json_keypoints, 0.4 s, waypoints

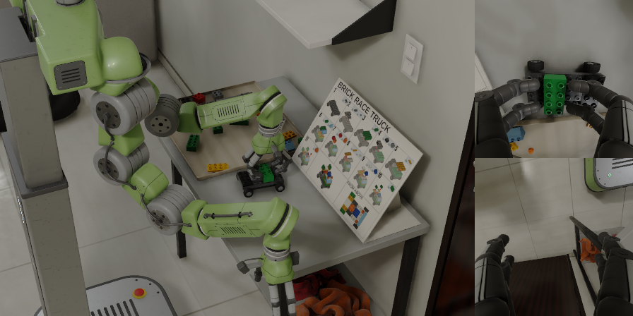R 311 -529 101, 0 0 -100, 14 99 0, 126, tips 18 -74 147, 18 74 147, -18 74 147, -18 -74 147. L 529 -40 53, -1 1 -100, -99 14 1, 36, tips 18 26 131, 18 -26 131, -18 -26 131, -18 26 130. Base. Camera -258 -1593 1439, 32 73 -61, 91 -41 0
{"right": {"points": [311.6, -529.8, 220.7, 301.4, -601.9, 100.6, 321.4, -457.1, 100.9], "thumb": [18.4, -73.8, 146.7], "index": [18.4, 73.6, 146.7], "middle": [-18.4, 73.7, 146.7], "ring": [-18.4, -73.6, 146.7]}, "left": {"points": [530.0, -41.0, 172.8, 501.0, -35.7, 53.1, 556.7, -43.8, 52.5], "thumb": [18.4, 26.1, 130.7], "index": [18.4, -26.2, 130.6], "middle": [-18.4, -26.2, 130.9], "ring": [-18.4, 25.9, 130.3]}, "base": [0.0, 0.0, 0.000]}

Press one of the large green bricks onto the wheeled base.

{"right": {"points": [311.5, -529.8, 220.8, 301.3, -601.8, 100.6, 321.3, -457.1, 100.9]}, "left": {"points": [530.0, -39.4, 178.7, 513.3, -35.8, 58.9, 544.5, -40.4, 58.5], "thumb": [18.4, 13.0, 130.8], "index": [18.4, -14.9, 130.8], "middle": [-18.4, -14.0, 131.1], "ring": [-18.4, 15.3, 130.4]}}
